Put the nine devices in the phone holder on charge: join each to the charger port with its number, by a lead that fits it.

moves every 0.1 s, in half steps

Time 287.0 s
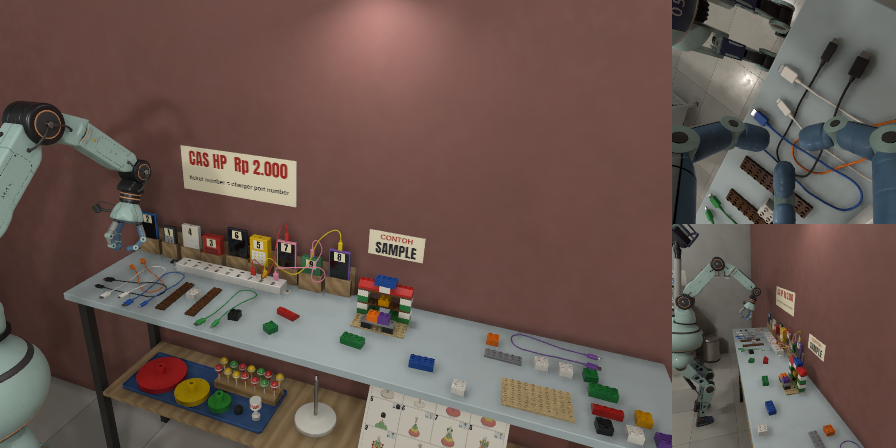C524 R336672591485591462534541585026t500479633i519511633m482511633e316565549

hold
hold
E487500
E461500
E426500
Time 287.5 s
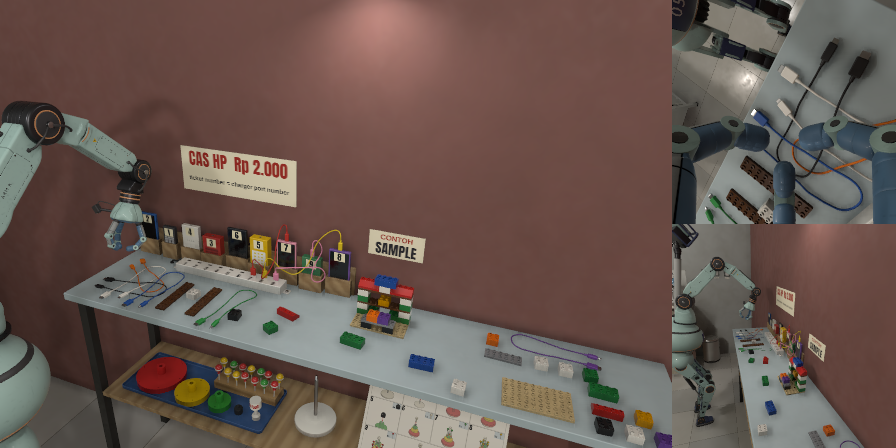C524 R336672591485591462534541585026t500479633i519511633m482511633e316565549

E396500
E377500
E373500
E384500
E412500
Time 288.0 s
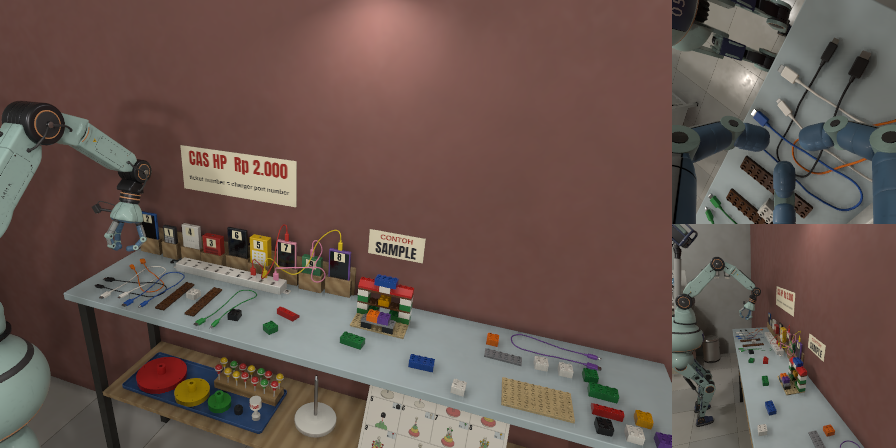C524 R336672591485591462534541585026t500479633i519511633m482511633e316565549

E447500
hold
hold
hold
hold
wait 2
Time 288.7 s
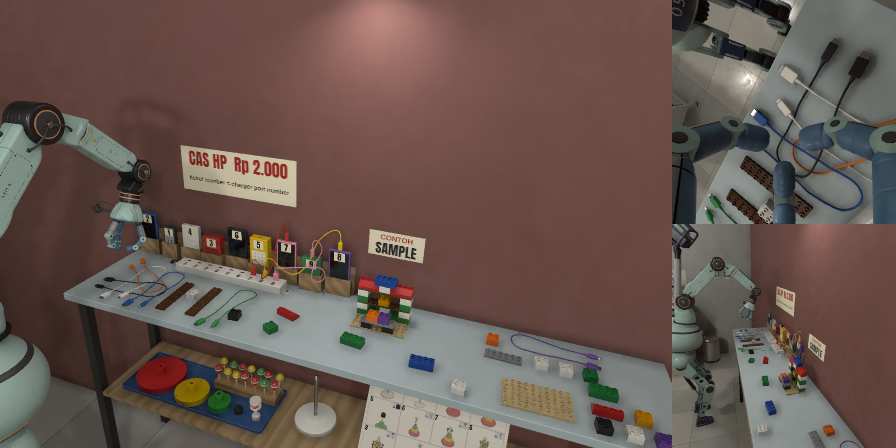C524 R336672591485591462534541585026t500479633i519511633m482511633e316565549

R489504491
R475512483
R468534479500502500500
R465558479
R473566483500502500500
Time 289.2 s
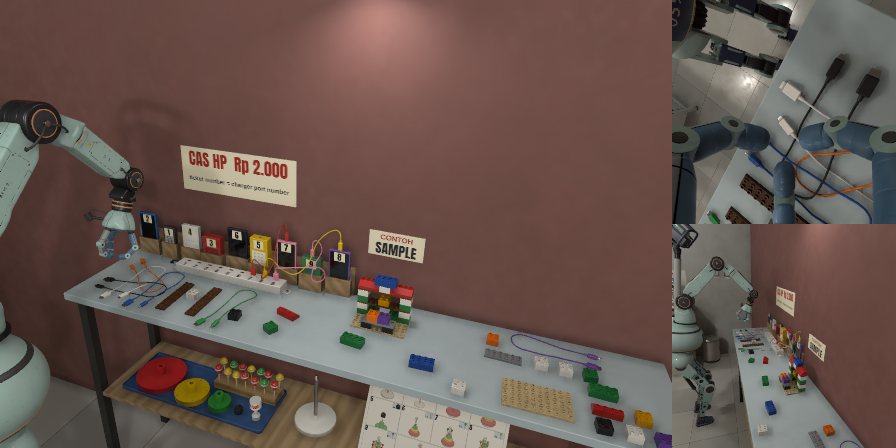C524 R330680586485591462534541585026t500479633i519511633m482511633e314565550

R479564488
R490550493
R495538496
R499522498
hold
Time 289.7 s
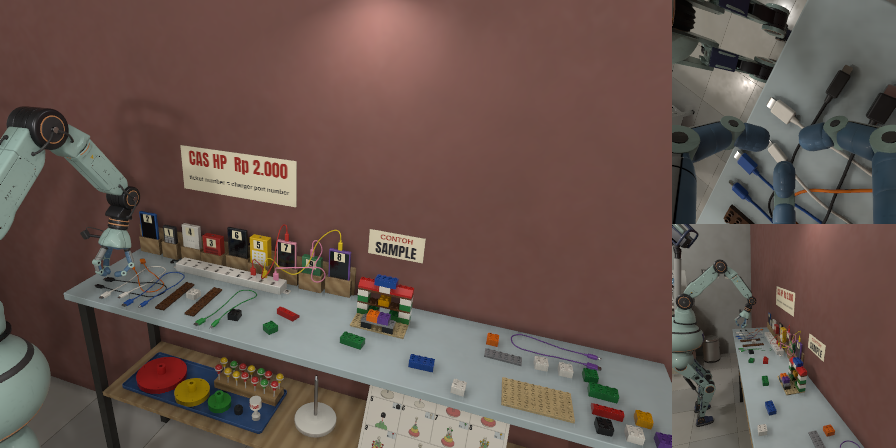C524 R327692584484591462535541584026t500479633i519511633m482511633e315569554

hold
hold
Rt500511506
Rt500514503
Rt500520493
Rt500523486
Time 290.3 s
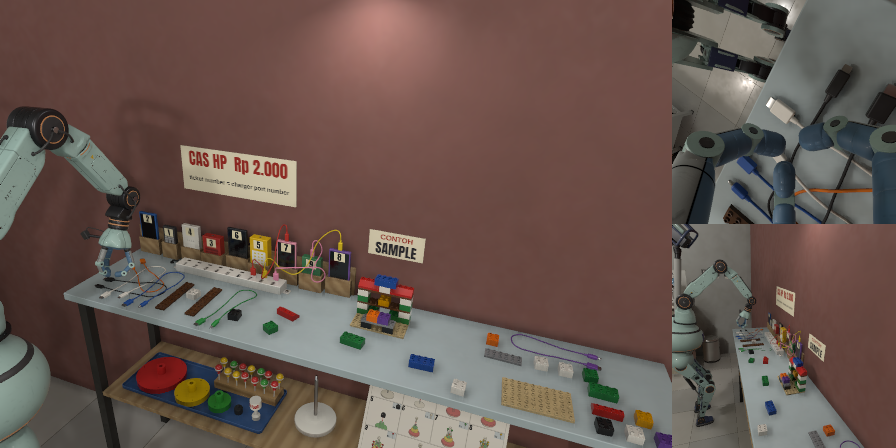C524 R327692584484591463535541584015t500496632i519511633m482511633e315569554

Rt500522485
Rt500520483
Rt500518481
Rt500515481
hold
